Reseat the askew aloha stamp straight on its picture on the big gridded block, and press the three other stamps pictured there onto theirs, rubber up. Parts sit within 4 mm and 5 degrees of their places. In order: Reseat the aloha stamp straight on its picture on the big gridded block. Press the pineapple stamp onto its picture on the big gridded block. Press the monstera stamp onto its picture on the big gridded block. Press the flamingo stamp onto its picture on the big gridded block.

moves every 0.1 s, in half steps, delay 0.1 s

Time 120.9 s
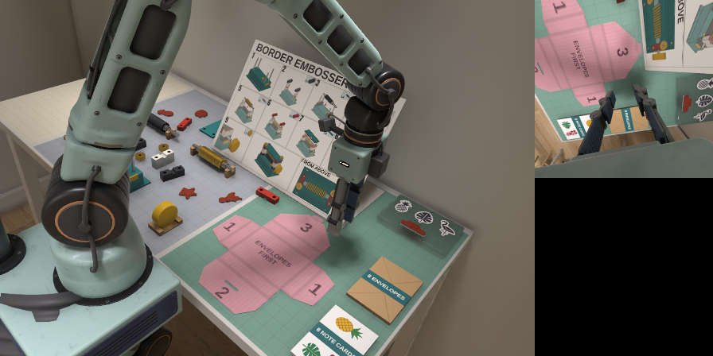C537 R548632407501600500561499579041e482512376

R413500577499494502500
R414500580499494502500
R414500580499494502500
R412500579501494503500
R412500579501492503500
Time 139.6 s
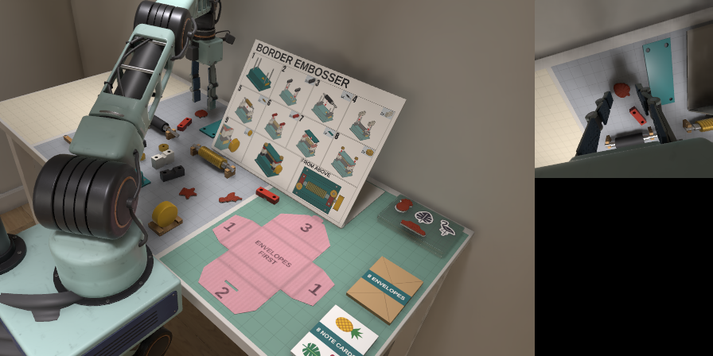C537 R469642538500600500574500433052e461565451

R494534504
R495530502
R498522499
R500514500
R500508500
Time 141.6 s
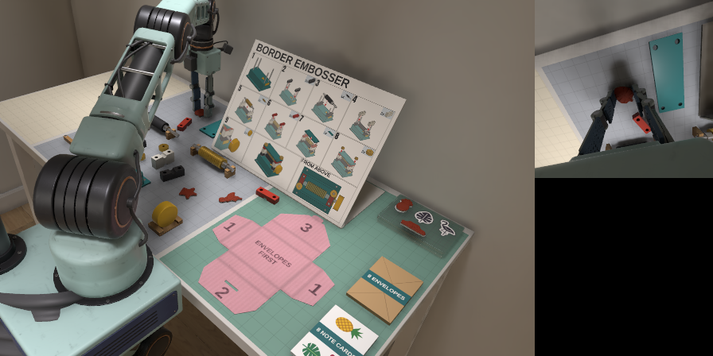C537 R468648539500600500574500433037e460567451

R492438471500504500500
R483440441498506499500
R477452413498508499500
R470474397499510502500
R468492386499510502500
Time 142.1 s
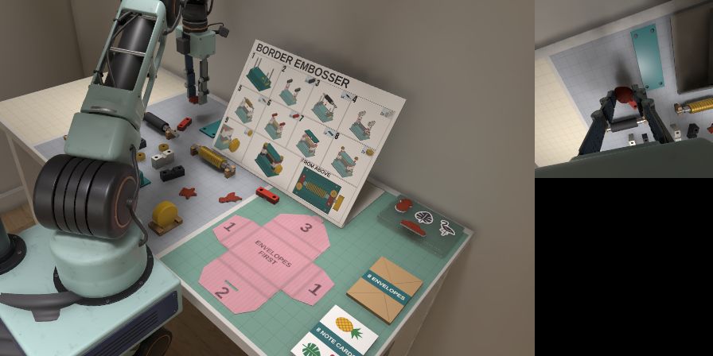C537 R464633527501600501571500430037e459545441

R472500381497510501500
R483502377496510500500
R504502379496510500500
R531502385496510500500
R558502394497510501500
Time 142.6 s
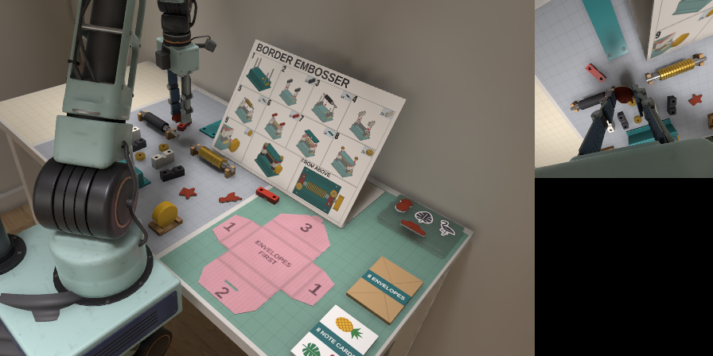C537 R459632496500600501564501423037e456521417

R577500406497510501500
R584500413497510501500
R589500417498510499500
R592502416498510499500
R589500417498510499500
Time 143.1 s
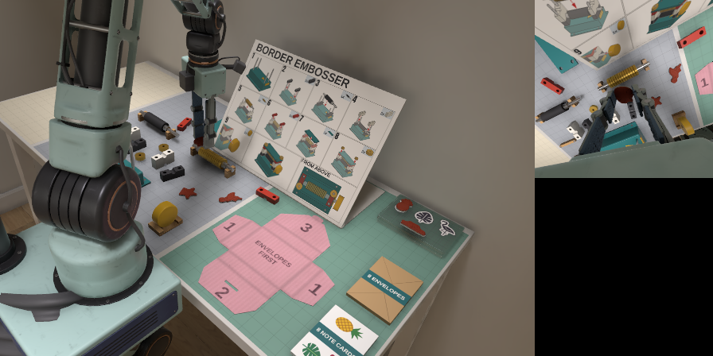C537 R479632470500600501557501418037e460512400

R589500419498510499500
R589500419498510499500
R591500418498510499500
R590500420498510499500
R589500419498510499500
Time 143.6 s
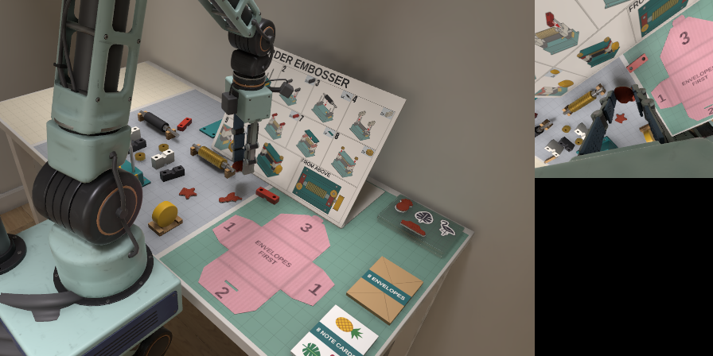C537 R504632447499600501549501413037e464509390

R589500417498510499500
R591500418499510497500
R590500420499510497500
R591500418498510499500
R591500418500512500500
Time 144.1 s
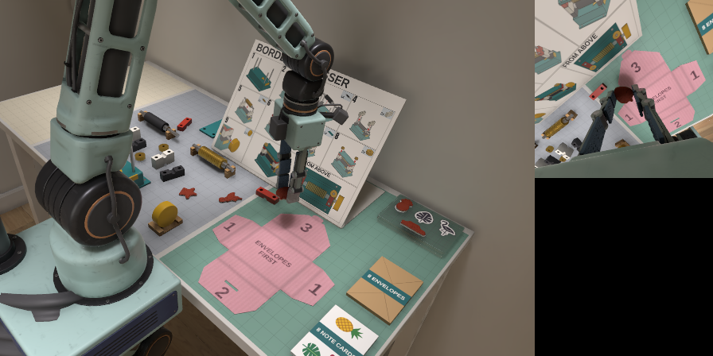C537 R528632425500600500540500408037e470510386

R591502418500512500500
R593500423499510497500
R598500434499510497500
R604500456498510499500
R613500492498510499500
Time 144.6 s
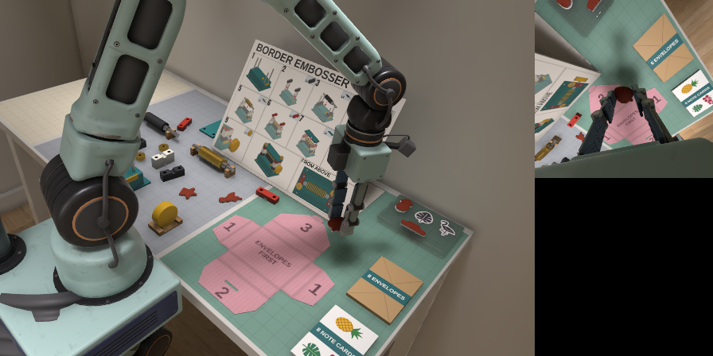C537 R553632404499600500531501405037e483514385

R614502528499510497500
R604502557499510497500
R597500576501510498500
R593500580501510496500
R588502576501510496500
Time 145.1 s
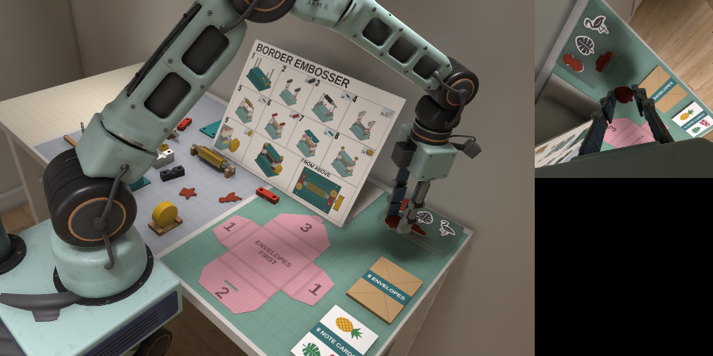C537 R582632411499600499521500402037e504529394

R578504568501508498500
R567508559501506498500
R556512548
R540516534
R521520517503502499500
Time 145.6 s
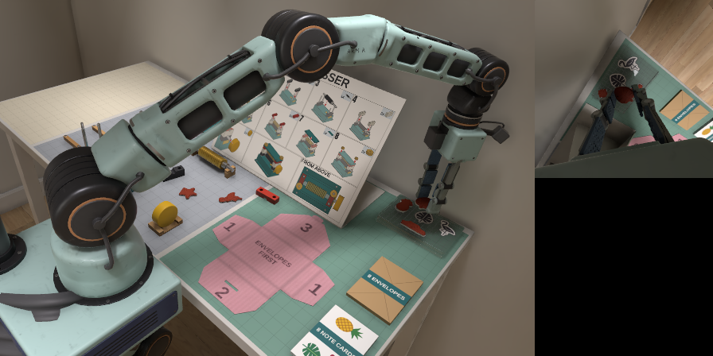C537 R602634428499600499515499401037e520552402

R508516507
hold
hold
hold
R500500500
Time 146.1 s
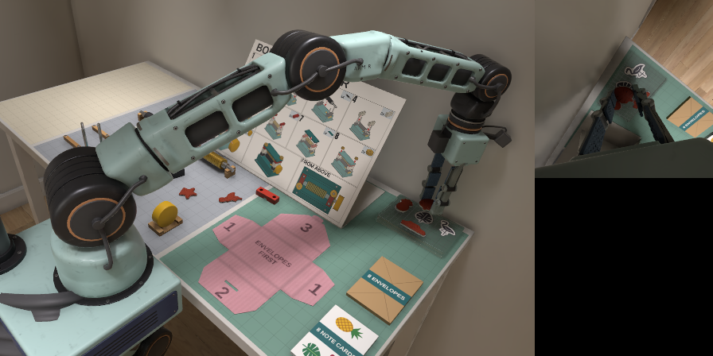C537 R605637430500600501514501401037e522557403

R500502500
R500514500500498500500
R503528499500496500500
R503534499500496500500
R500530500
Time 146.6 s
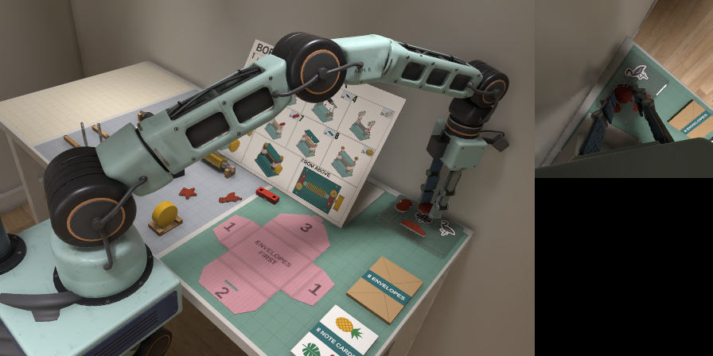C537 R605641430500600500516500401037e523558403

R498522499
R500516500
hold
hold
R500500500500498500510
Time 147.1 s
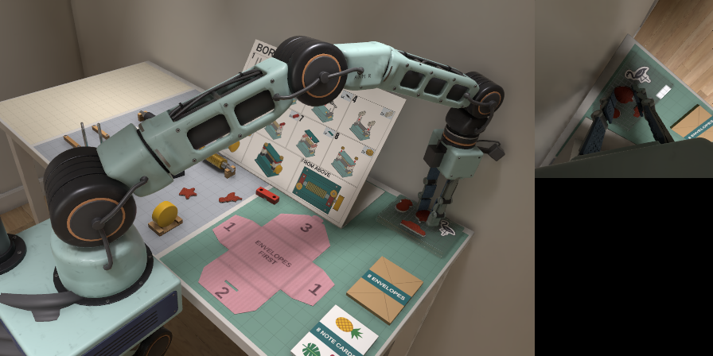C537 R605645430500600500517500401037e523559403

R500500500500498500508
hold
hold
hold
R499492502
R499484502
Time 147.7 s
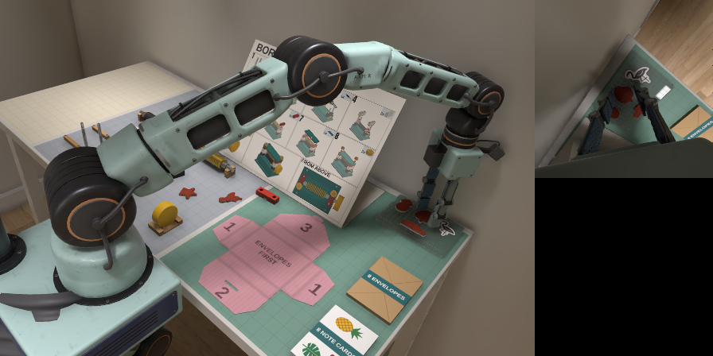C537 R605645430500600500517500402045e523559403

R500486500
hold
hold
hold
R500500500500500500460
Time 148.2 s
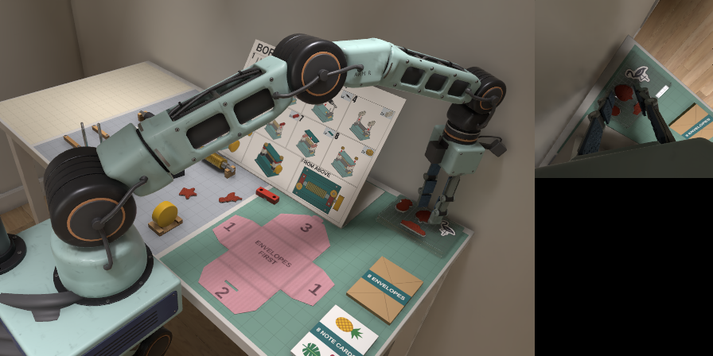C537 R605643430500600500517500402045e523558403

R500500500500500500460
R500500500500500500460
R500500500500500500465
hold
hold
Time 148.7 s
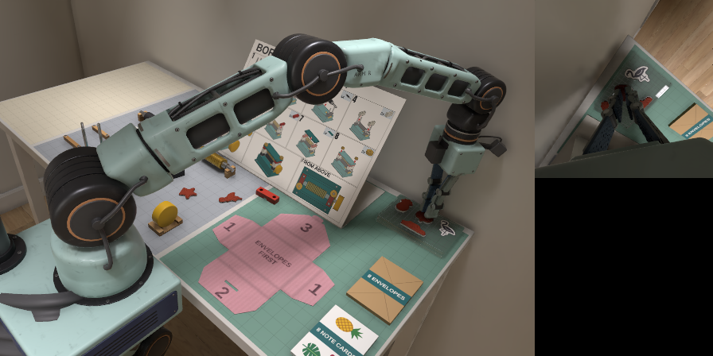C537 R605643430500600500517500402002e523558403

hold
R496504500
R494506500
R496506500
R498506499
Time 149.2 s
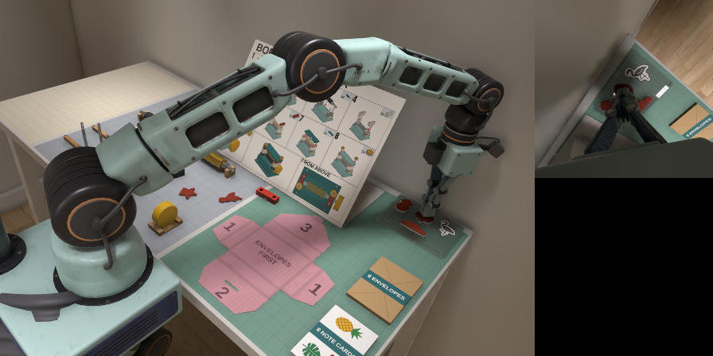C537 R605644430500600500517500402000e523557403

R498514499
R500522500
R500522500
hold
R500514500
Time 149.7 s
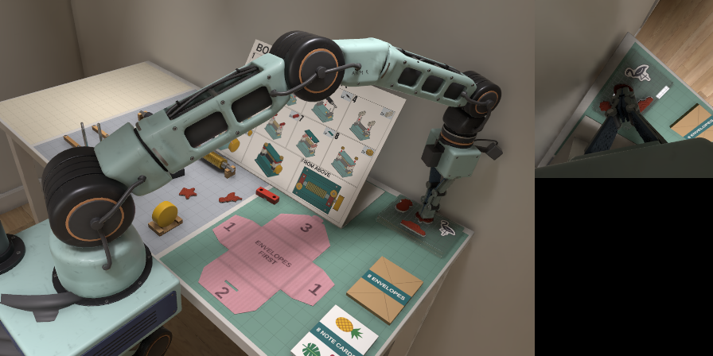C537 R604645430501600501517501402000e523557403

R500504500
R500494500
R500484500
R500484500
R500492500
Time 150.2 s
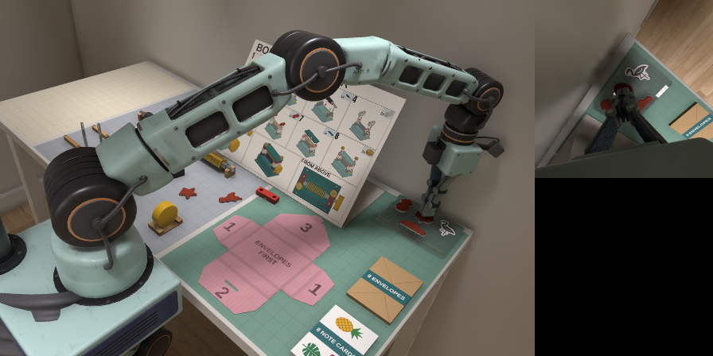C537 R604643430500600500517500402000e522557403

hold
hold
R498480499500500500540
R491460494500498500540
R474454479500488500540
R451460461500478500540
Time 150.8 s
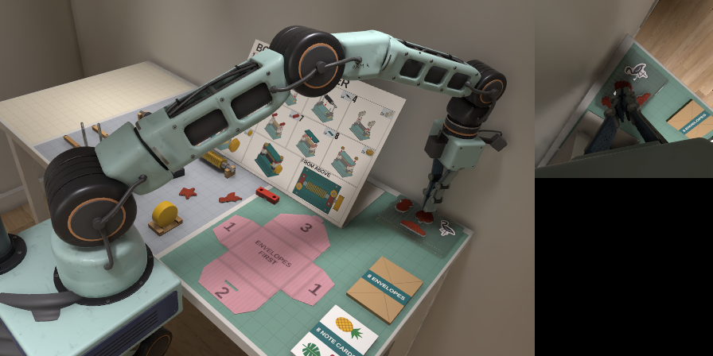C537 R604638430500600501518500402006e521554402

R429472446500470500540
R412486434500462500535
R402496433499460502500
R395500434499458502500
R389500444499458502500
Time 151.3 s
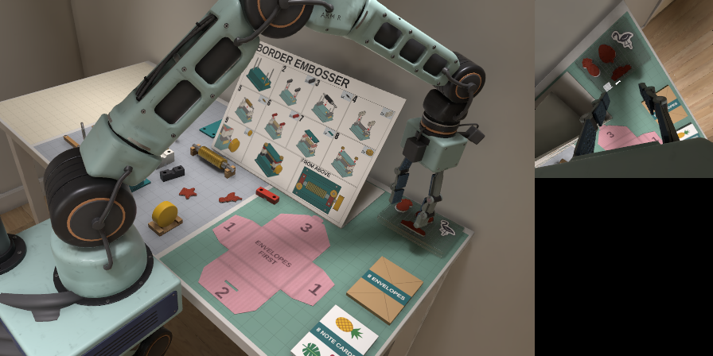C537 R584632415501600501546500411067e505530394

R385500454499458504500
R380500467497458503500
R378502481499460502500
R377502500499458504500
R380500514499458504500
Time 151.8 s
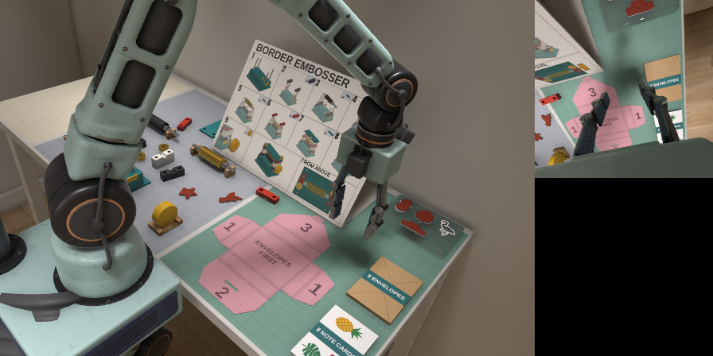C537 R553632405501600501577499436067e483513382

R383500533499458504500
R384500546499458502500
R396500561499460502500
R399500574499458502500
R408502579499460504500
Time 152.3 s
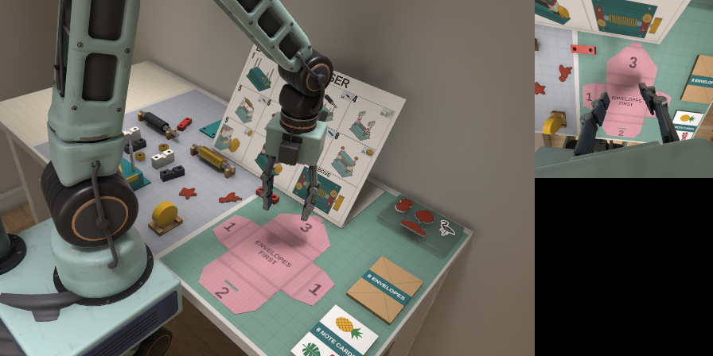C537 R522632415501600500596499471067e464507377

R416504580501462503500
R426510578501464503500
R436516567501468503500
R456530549501478503500
R473538530501486503500
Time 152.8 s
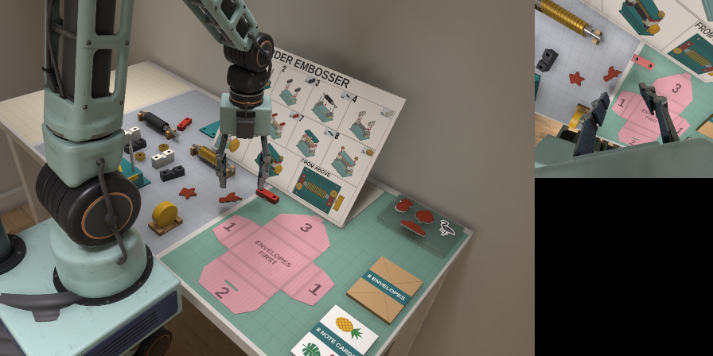C537 R500634435501600500600499506067e461507381

R486536514
R497526503
R500512500
hold
R502500501
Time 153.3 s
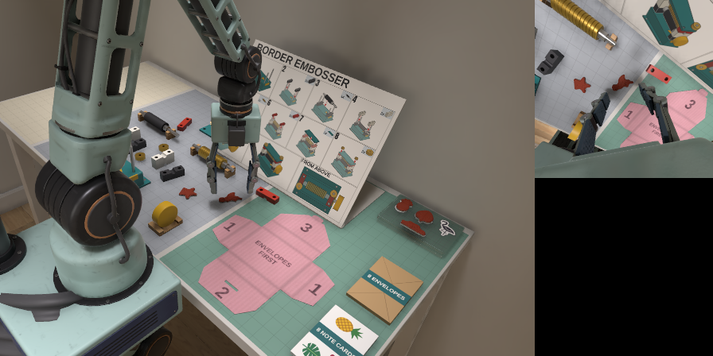C537 R496642439500600500599501512067e466509386

hold
R500502500
R497514501
R497530503
R497534503
R497530501
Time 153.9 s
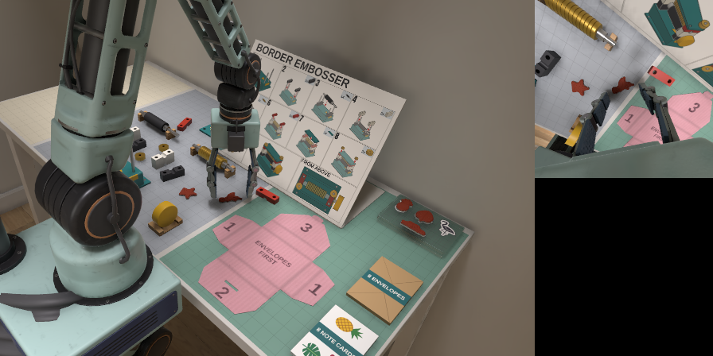C537 R496646440499600500599501512067e467510389

R498522499
R500514500
hold
R500502500
hold
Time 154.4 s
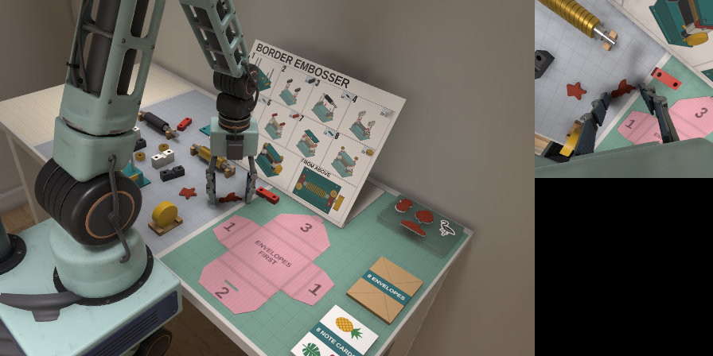C537 R495650440500600500599500512067e470511392

hold
R500502500500500500460
R500502500500500500460
R500502500500500500460
R498502499499500502460
R498502499499500502490
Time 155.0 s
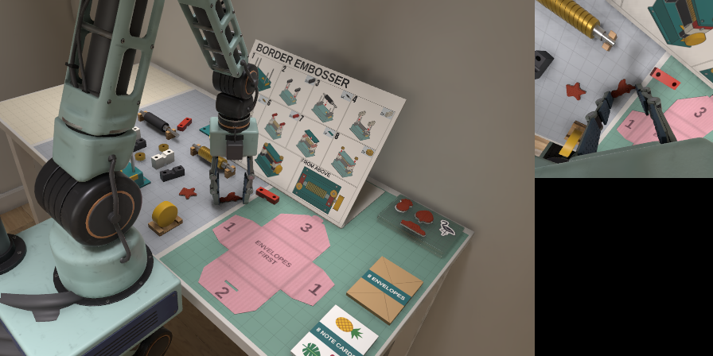C537 R496650440500600501599500512052e470511392

R498502499500500500490
R498496499500500500490
R498480499
R503462499500502500500
R508446497500508500500
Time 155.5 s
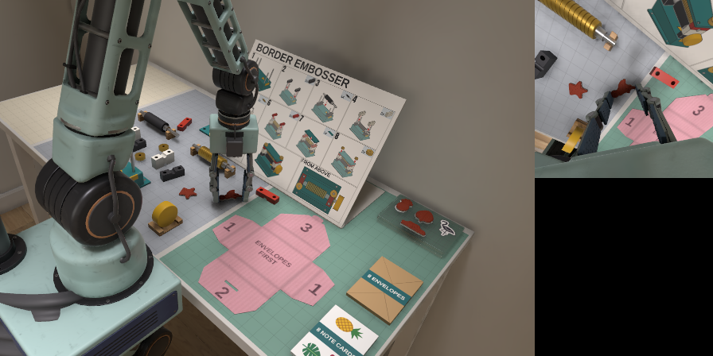C537 R495647440500600501599500512051e469511390

R520438487499520502500
R540440471497536501500
R564454454498548499500
R582472440500554500500
R593490436500556500500
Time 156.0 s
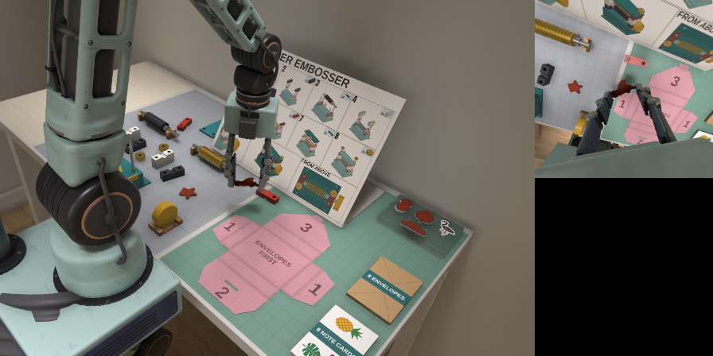C537 R506633432500600500598500482051e462507381

R601498437498558499500
R605502443498560499500
R604502449498558499500
R607500459499556497500
R610500467499558497500
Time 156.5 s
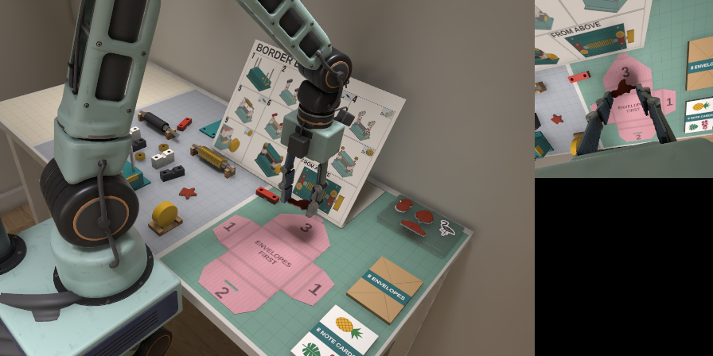C537 R534632416499600500575501433051e472509381

R614502473499558497500
R614502484499558497500
R617500493499558497500
R618500502499558497500
R617502510499558497500
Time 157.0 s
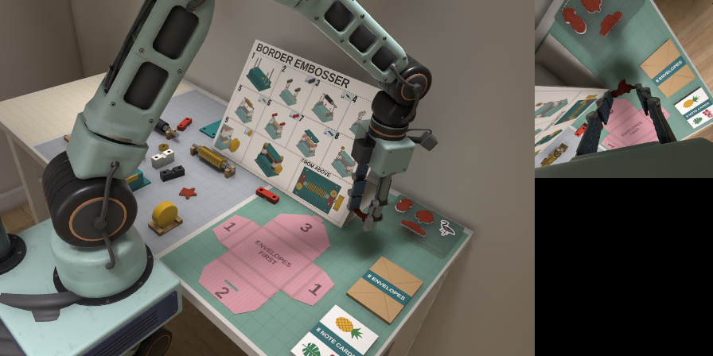C537 R565632411499600500529500404051e490518388

R618502517501558498500
R615502525501556498500
R612500532500556496500
R602502537500552496500
R590502534501546498500
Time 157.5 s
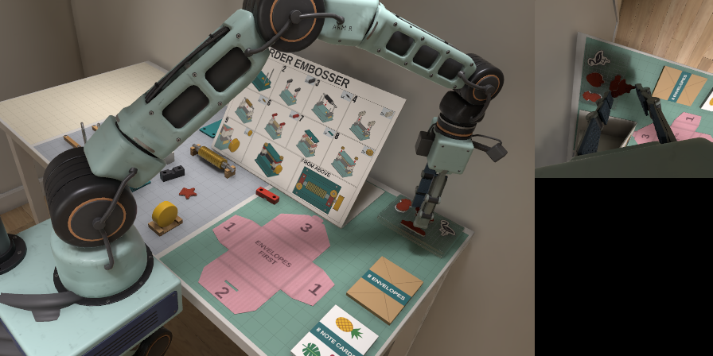C537 R596632417499600499475499403051e511538398

R575508528501534498500
R559514524501522498500
R541516516501512496500
R520518508
R507512503
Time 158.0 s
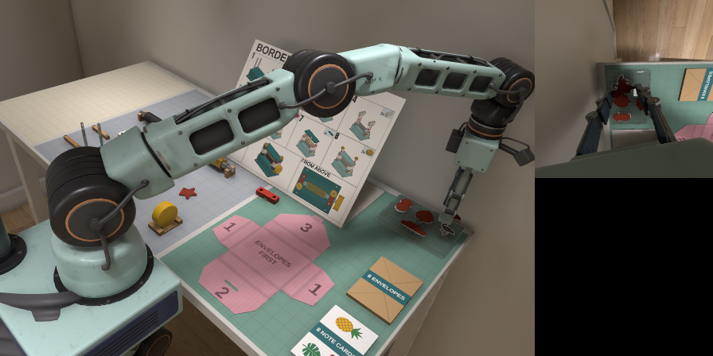C537 R611636423500600500453500412051e526562400

R502506501
hold
hold
R499516502500502500500
R501530503
R501536503500502500500
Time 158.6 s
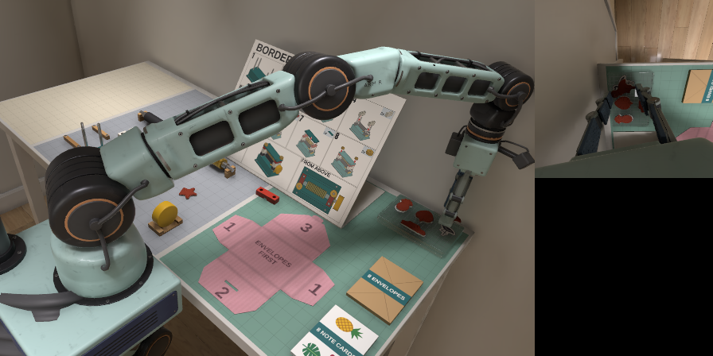C537 R612638423501600500453501412051e527563400

R500528500500502500500
R500520500
R500514500
hold
R500502500
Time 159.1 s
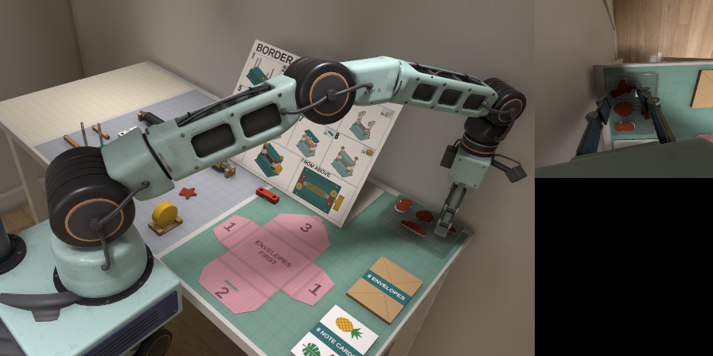C537 R612645423500600500451500413051e527565400

hold
hold
R500500500500500500510
R500500500500500500508
hold
hold
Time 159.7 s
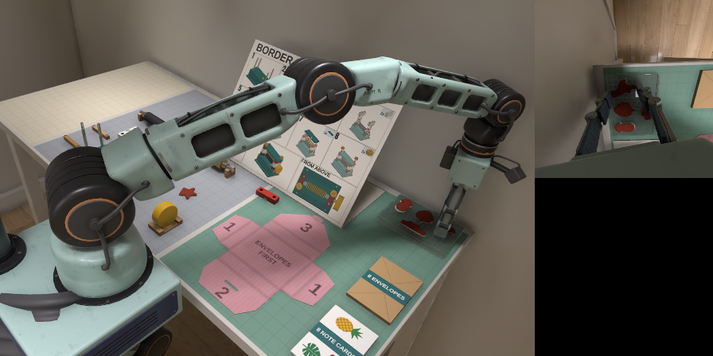C537 R612645423500600500451500413058e527565400

R500498500
R500490500
R500484500
R500488500
hold
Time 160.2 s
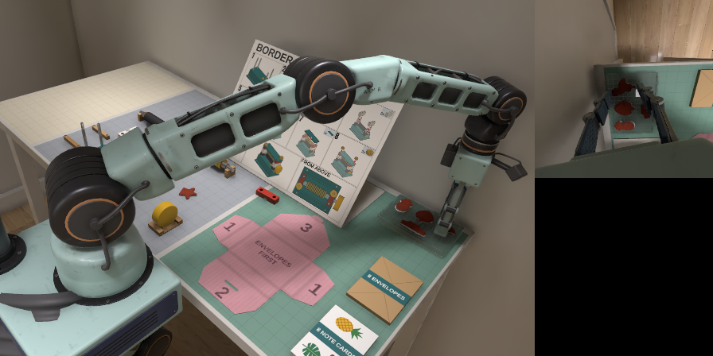C537 R612643423500600500452500413060e527565400

hold
R500500500500500500460
R500500500500500500460
R500500500500500500460
R500500500500500500460
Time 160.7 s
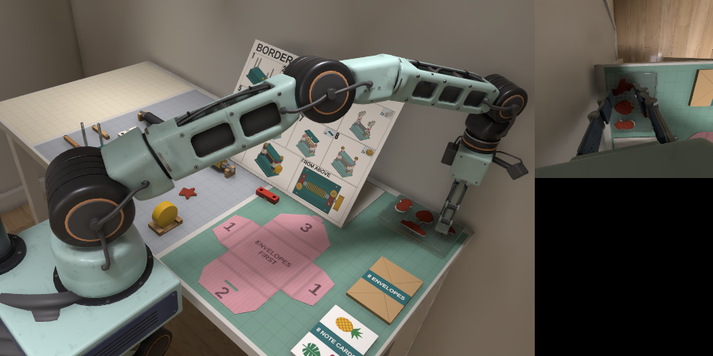C537 R612643423500600500451500413040e527565400

R500500500500500500467
hold
hold
hold
R501500498
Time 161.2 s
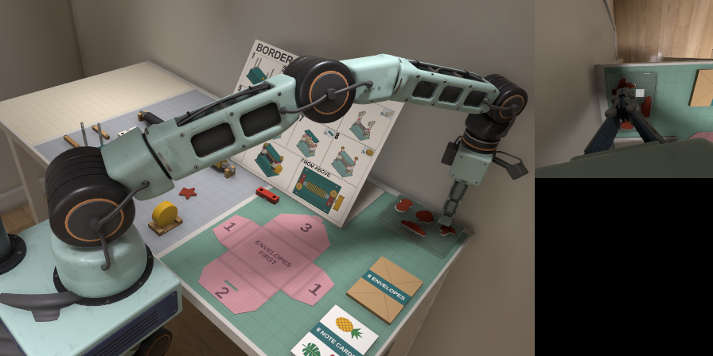C537 R612643423500600500451500413000e527565400

R508504497
R515506495
R512508496
R505508498
R500514500
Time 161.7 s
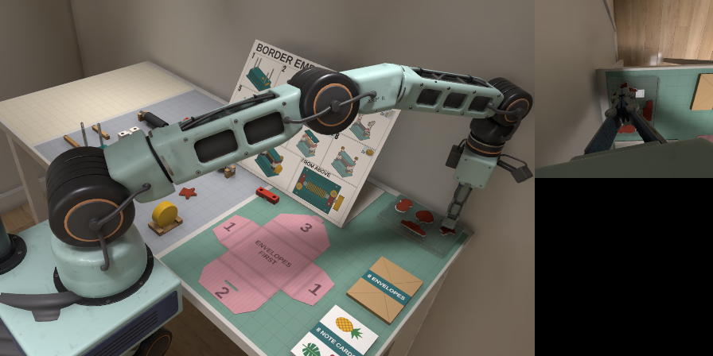C537 R614644422500600500451500413000e529569399

R500522500
R500522500
hold
R500514500
R500502500
R500492500
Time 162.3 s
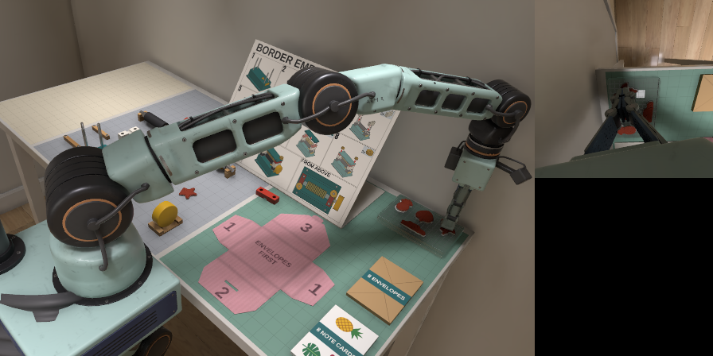C537 R614645422501600500452501413000e529569399

R500482500
hold
R500494500
hold
hold
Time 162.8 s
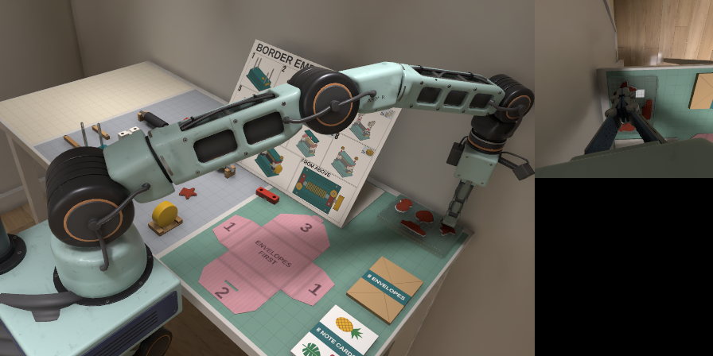C537 R614642422500600500451500413000e529568399

R498482499500500500540
R497460497500500500540
R492440488500500500540
R484434476500500500540
R474430462500500500540
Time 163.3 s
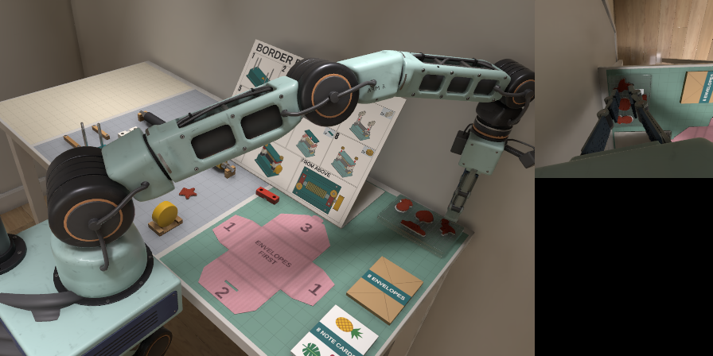C537 R613633420500600500452500413027e528565398

R467436454499500502540
R467450454499500502540
R473464461499500502540
R480474470500500500533
R489484480
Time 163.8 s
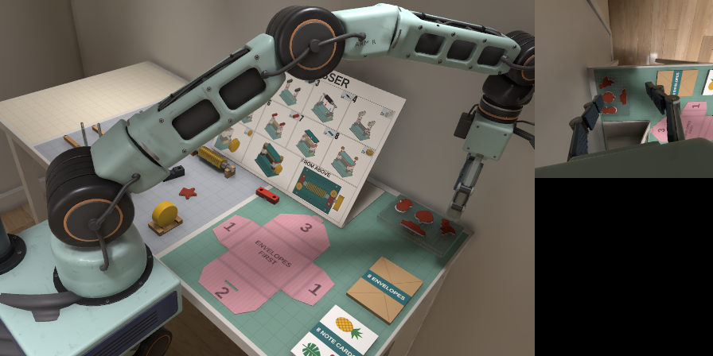C537 R605619409500600500451500413099e519546394

R493492491
hold
hold
hold
hold
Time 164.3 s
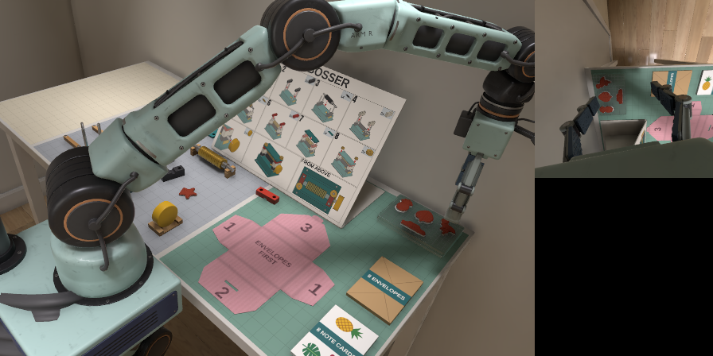C537 R604618408500600500452501413110e517542393

hold
hold
hold
hold
hold
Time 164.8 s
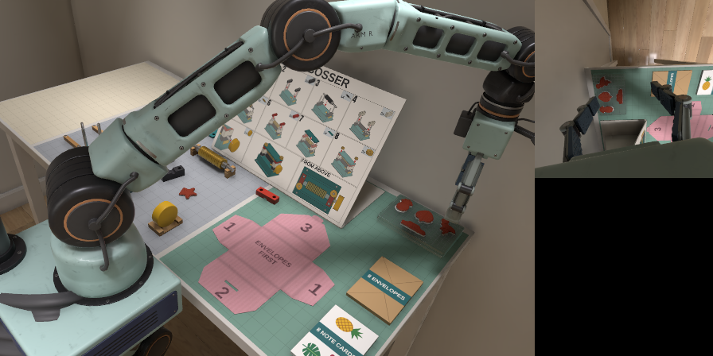C537 R604618408500600500451500413110e517542393

done
